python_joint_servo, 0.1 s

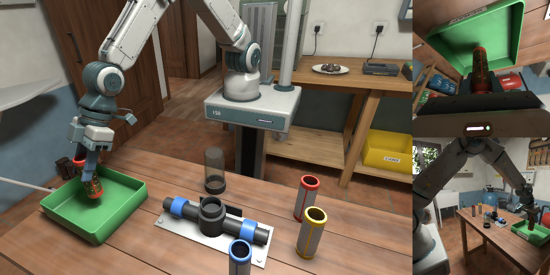R joints 15 40 1 92 -1 17 1, 711 -168 119, 49 -12 -86, 25 97 0, 36. Torso joints 562. Base. Camera 945 294 457, -75 -40 -53, -45 89 -5
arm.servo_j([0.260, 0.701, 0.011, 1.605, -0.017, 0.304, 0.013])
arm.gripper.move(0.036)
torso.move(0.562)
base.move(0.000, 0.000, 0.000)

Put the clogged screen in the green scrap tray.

arm.servo_j([0.257, 0.712, 0.005, 1.607, -0.018, 0.288, 0.017])
arm.gripper.move(0.031)
